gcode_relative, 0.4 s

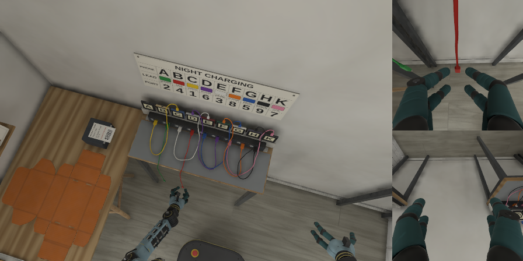R 390 -350 1056, 57 0 -82, 0 100 0, 112, tips 19 -66 131, 19 66 131, -19 66 131, -19 -66 131. L 445 293 506, 74 1 -67, -2 -100 -3, 26, tips 19 21 131, 19 -21 131, -19 -21 131, -19 21 131. Base. Camera 249 139 2227, 32 10 -94, 28 -96 0

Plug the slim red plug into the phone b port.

T2 G91 G1 X9.5 Y0.5 Z-11.2 A-1.3 B-2.4 C-0.8 S26.3
